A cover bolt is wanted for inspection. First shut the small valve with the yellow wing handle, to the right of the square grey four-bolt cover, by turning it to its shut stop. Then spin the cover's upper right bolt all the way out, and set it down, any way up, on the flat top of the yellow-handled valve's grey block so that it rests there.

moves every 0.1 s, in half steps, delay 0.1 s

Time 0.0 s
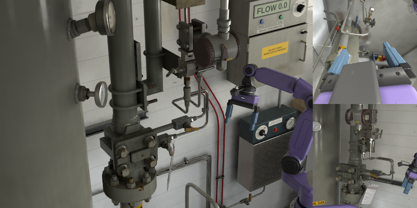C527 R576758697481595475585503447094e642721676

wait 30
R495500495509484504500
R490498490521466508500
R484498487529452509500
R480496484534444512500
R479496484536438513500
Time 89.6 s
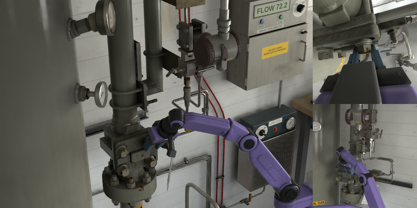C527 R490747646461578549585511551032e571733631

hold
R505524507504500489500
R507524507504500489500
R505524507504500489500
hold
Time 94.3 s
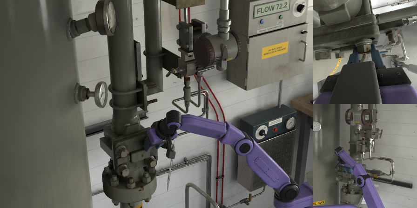C527 R490747646465577553586504551032e567736630

hold
R503518505508500491500
R503518505508500491500
R503518505508500491500
R503518505508500491500
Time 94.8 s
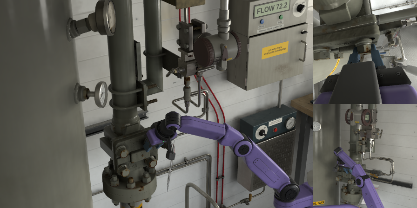C527 R490747646467576556586500551032e566737629

R500500500500500500500
R500500500498500502500
hold
hold
hold
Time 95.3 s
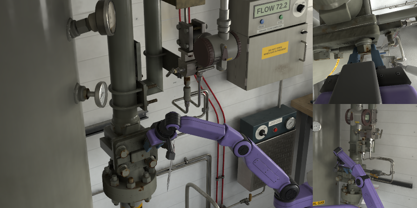C527 R490747646466576556586501551032e566737629

R502504502500500498500
R501506504501500496500
R503508505503500494500
R505510507505500495500
R505510507507500495500
R505510507509500494500
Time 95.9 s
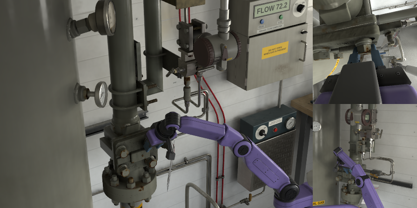C527 R490748646467576556586500551032e566737629

R500500500498500500500
hold
R500500500500500502500
hold
hold
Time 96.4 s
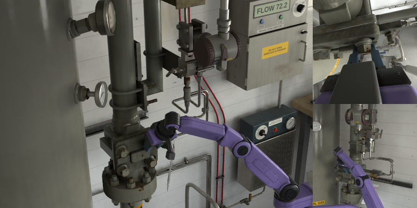C527 R490748646467576556586500551032e566738629

R500500500500500500511
hold
hold
hold
hold
hold
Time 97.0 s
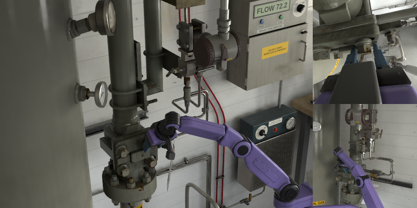C527 R490748646467576556586500551043e566738629

R498496500479498513500
R496494497460498527500
R496494497461498536500
R495496495469498539500
R494496497470498541500e585460515
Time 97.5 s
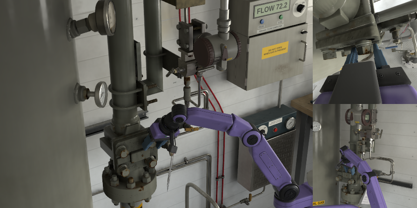C527 R489747646453579538583526549043e577729635

R496498497470498541500
R497496495472498542500
R494496497472498542500
R494496497472498544500
R496496497474498542500
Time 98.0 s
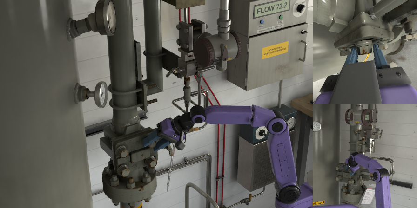C527 R488746645423562517563568537043e598721638

R496496497477496536500
R496496499482498529500
R496498497491500517500
hold
hold
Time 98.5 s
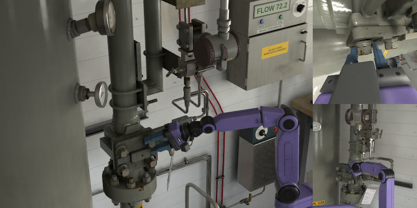C527 R487745644408538507538590523043e607720639

hold
R502502502512500480500
R504504503526502460500
R506504503531504455500
R506504503531504455500
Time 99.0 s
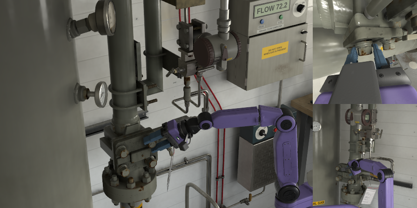C527 R488745645417554513555577533043e601720638

R505506505533504455500
R506506503531502455500
R504504503525502462500
R501504504519502471500
R501504504511502484500
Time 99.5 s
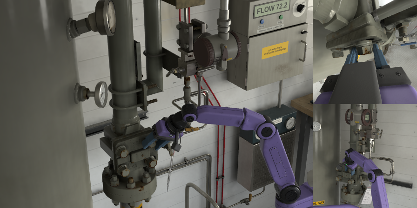C527 R489746645442575531578541547043e586725635

hold
hold
R500498500
hold
R500500500500500500487
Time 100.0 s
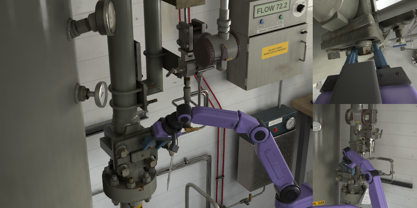C527 R489747646447577536581533548043e581727635

R500500500
hold
hold
hold
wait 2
R498502502502500502496
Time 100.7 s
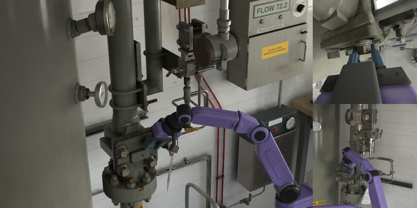C527 R489747645448578535581533548033e581727634

R496508501
R496510501
R496512501
R497514504
R497516504500498498490
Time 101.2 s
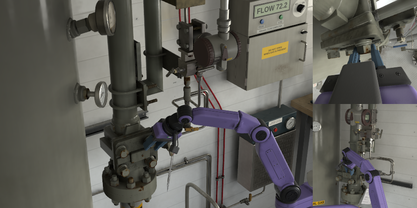C527 R489747645447576536581534548032e582727634

R497516504500498498490
R497516504501500496490
R499518504501500494500
R499518504501500492500
R499520504501500492500
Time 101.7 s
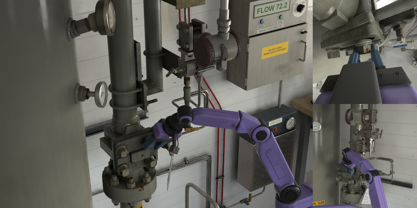C527 R489747645446576536581534548031e582727634

R499520504501500492500
R499522504504500491500
R501522504504500491500
R501524504504500491500
hold
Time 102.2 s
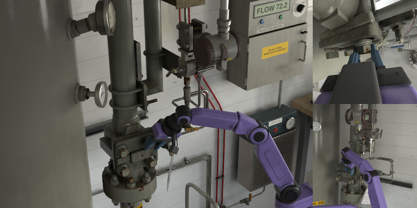C527 R489747645449577538582530549031e580728634

R501524504504500491500
R501526504
R501526504504500491500
R501526504504500489500
R501526504504500489500
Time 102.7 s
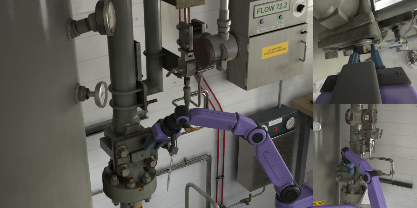C527 R489747645451578539583527549031e579728633

R503526505504500489500
R503526505504500489500
R503526505504500489500
R503526505504500487500
R503526507504500487500
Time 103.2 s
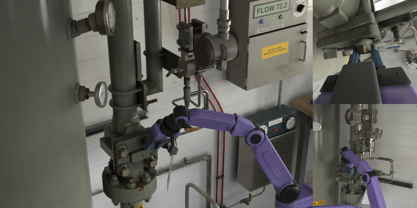C527 R489747645453579540583524550031e577729633

hold
R503526507504500487500
hold
R505526507504500487500
R505526507504500487500
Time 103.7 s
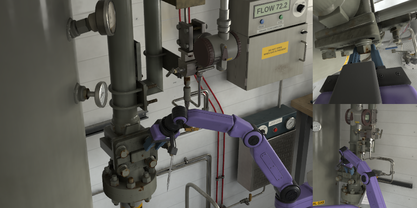C527 R489747646455579542584521550031e575730633

R505524507503500484500
R505524507503500484500
R505524507504500487500
R505524507504500487500
R505524507504500487500
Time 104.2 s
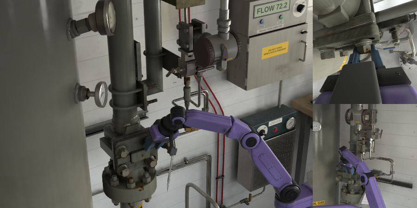C527 R490747646458580544584517551031e573732632

R505524507504500487500
R507524507505502485500
hold
R507524507504502487500
R507524507506502487500
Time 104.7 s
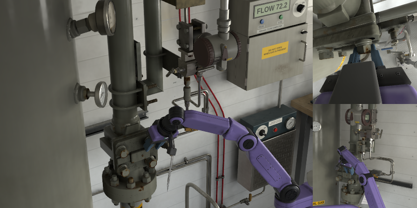C527 R490748646461580545585513551031e570734632

R507524507506502487500
R507524507508502487500
hold
R506524509508502489500
R506524509508502487500
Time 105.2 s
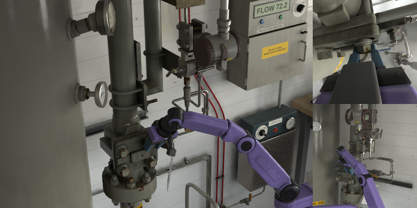C527 R490748646463579548585509551031e569735631

R506522509510502488500
R506522509510502490500
R506520509510502490500
R506518509510502490500
R504514509510500490500
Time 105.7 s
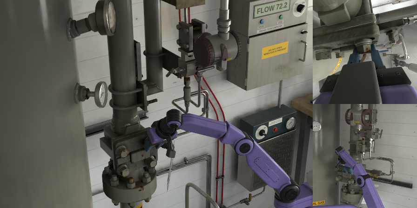C527 R490748646465578552586505551032e567736630

R504512509
R503510509507500493500
hold
hold
R503512509509500496500
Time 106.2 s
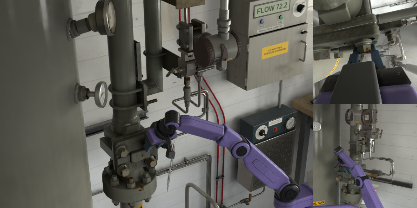C527 R490748646467578554586501551031e564739629

R503512509511500496500
R503512509511500494500
R503512509511500494500
R502510511511500494500
R503508509511500496500
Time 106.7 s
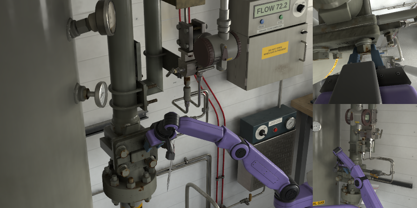C527 R490747646469576557586497551032e563740628

hold
R501508508507500497500
R500500500500500500500
hold
hold
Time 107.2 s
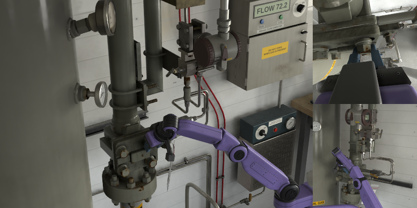C527 R490747646470575559586494551032e562741627

hold
hold
R500500500500500502511
hold
hold
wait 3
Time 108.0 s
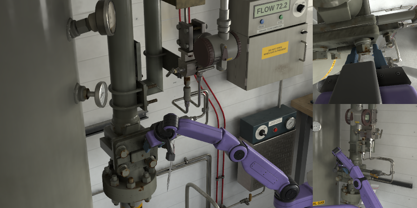C527 R491748646470575559586494551043e563741627

hold
hold
hold
hold
hold
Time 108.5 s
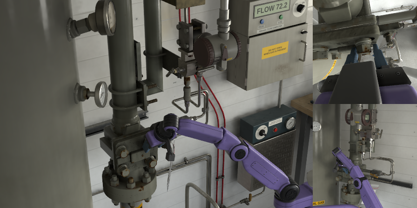C527 R490747646470575559586495551043e563740627

R498498500477500512500
R494494499455498526500
R494494499457498533500e578442530
R495498495469498535500e585450511
R497498495473498538500
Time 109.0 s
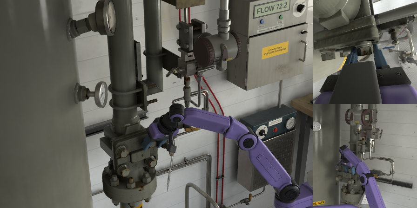C527 R489747646453580538583525549043e578729633

R496496497472498542500
R495496495470498543500
R495498495469498545500
R496498497474498540500
R496498497480498533500
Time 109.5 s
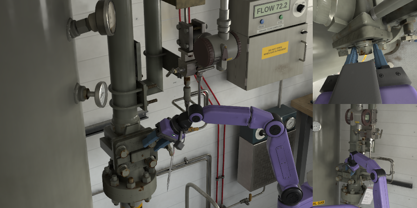C527 R488746645426564518566565539043e597722636

R496498497486498520500
hold
R498500500500500502500
hold
hold
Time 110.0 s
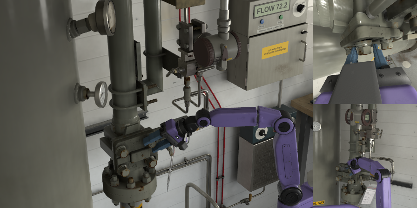C527 R488745644416553511553578532043e603720636

R500500500500500500487
hold
hold
hold
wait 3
R498502502
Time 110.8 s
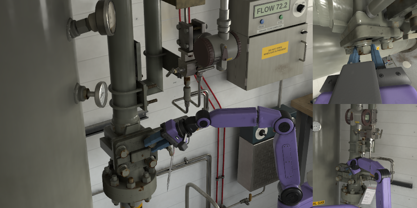C527 R487746644416553511553578532032e603720636

R492506499500500500490
R490510498500500500490
R490512498500500500490
R492514499503500496500
R492516499506498491500
R492518499509498485500
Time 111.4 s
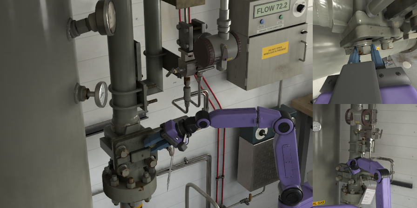C527 R487746644416553512554578532031e602720636

R494518499509500483500
R494520499509500483500
R494520499509500483500
R494520499507500485500
R494522499506500487500
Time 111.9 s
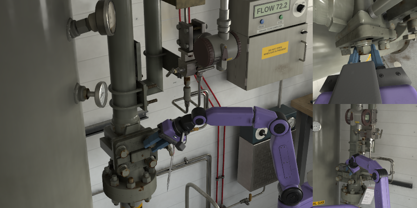C527 R488746644423562516563568537031e598721636

R494522499506500487500
R494524499506500487500
R494524499506500487500
R494524499506500487500
R494526499506500487500
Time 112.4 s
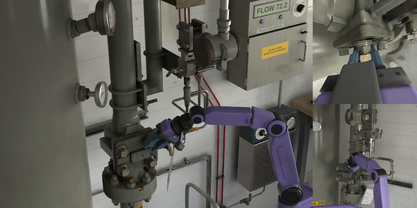C527 R488747644427566519567563540031e595722635

R494526499506500487500
R494526499506500487500
R494526499506500487500
hold
R494526499504500487500
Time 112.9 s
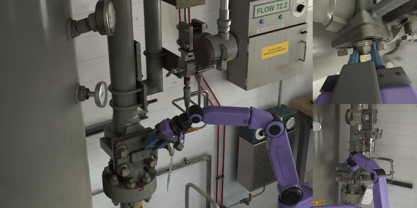C527 R488747645429568520569559541031e594722635

R496526499506500487500
R496526499506500487500
hold
R496526499504500487500
hold
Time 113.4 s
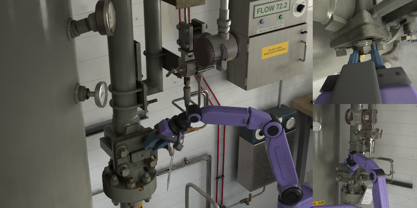C527 R488747645432570522571556542031e592723635

R496526499506500487500
hold
R496526499504500487500
R498526500504500487500
R498526502506500487500
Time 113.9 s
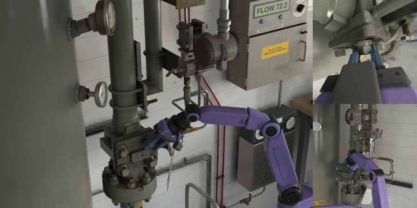C527 R488747645434572523573553543031e591723635

R498526502506500487500
R498526502504500487500
R498526502504500487500
hold
R498526502504500487500
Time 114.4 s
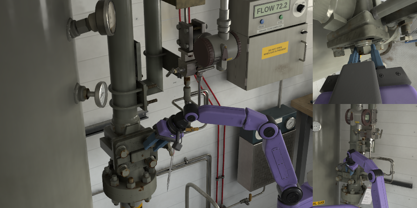C527 R488747645436573524574550544031e589724635

hold
R498526502504500489500
R500526502504500487500
hold
R500526502504500489500
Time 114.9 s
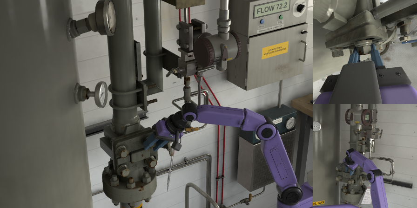C527 R488747645440575526576546546031e587725635

R500526502504500489500
R500524502504500489500
R500522502504500487500
R502520502506500487500
R501518504507500485500
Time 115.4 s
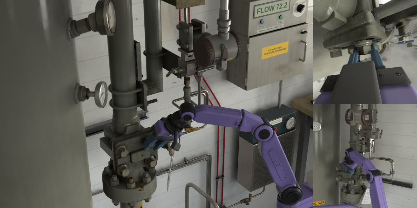C527 R489747645443577528578541547031e585726634

R501512504509500481500
R503512505510500479500
R503510505509500481500
R503512505511500482500
R503512507513502482500
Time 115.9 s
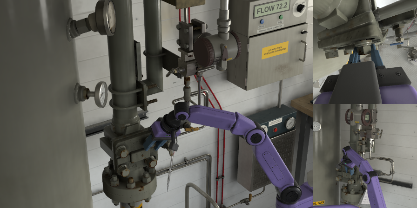C527 R489747645452581534582528549031e577729633

R503512507513502484500
R505514507515502486500
R505514507516502491500
R503512507514502492500
hold
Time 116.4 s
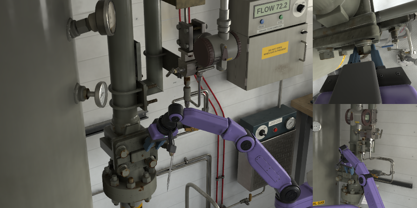C527 R490748646461582542585514551031e569735632

hold
R503510507507502497500
R501506504
R502500502507502497512
hold
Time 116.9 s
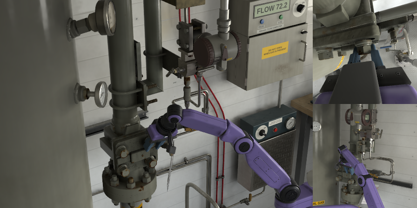C527 R490748646463582543585511551031e567737631

hold
hold
R498498500500500502500
R496496497485498514500
R496494497473498528500
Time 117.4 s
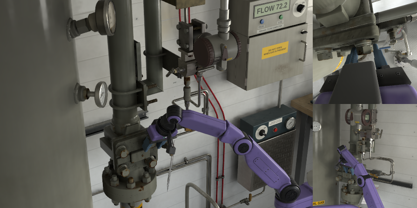C527 R489747646462582543585513551043e570734632

R497494495469498537500
R497496495472500540500
R497496495474500542500
R495498495474498542500
R494498497476500542500
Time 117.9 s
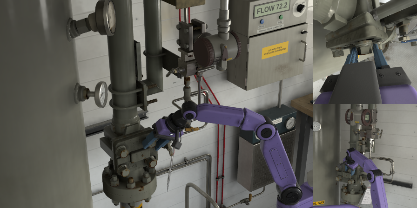C527 R489746645433571522572555543043e594722636

R496496497476500542500
R496494497474498542500
R496494497474500542500
R496496499479500535500
R496496499485500528500
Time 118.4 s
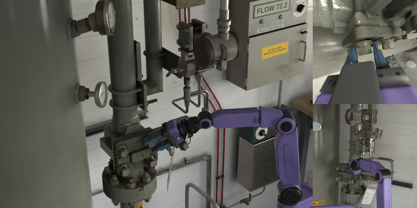C527 R488745644411546509546584527043e606720637

R498498500491500517500
hold
hold
hold
R498500500500500502500
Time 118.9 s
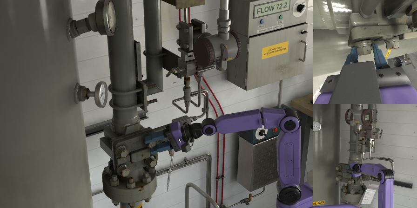C527 R487745644406534505534592520043e608720638

R498498500499500504487
hold
hold
hold
hold
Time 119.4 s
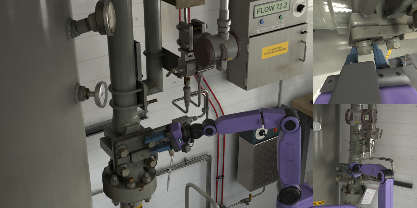C527 R487745644406533505533592520034e608720638

R497500504500500502500
R497500504
R492502501500500500497
R486506497500500500490
R484508497500500500490
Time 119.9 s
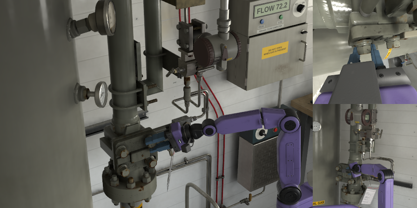C527 R487745644406533505533592520031e608720638

R484510497500500502490
R482512497500500500500
hold
R483514495502498498500
R481516494503498496500
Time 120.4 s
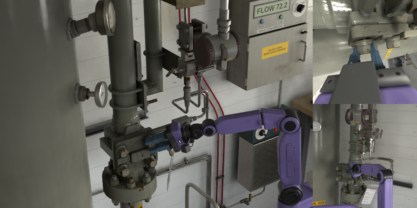C527 R487745644406533506534592520031e608720637

R481516494503498494500
R481518494505498493500
R481518494506498491500
R481520494504498491500
R481520494504498491500
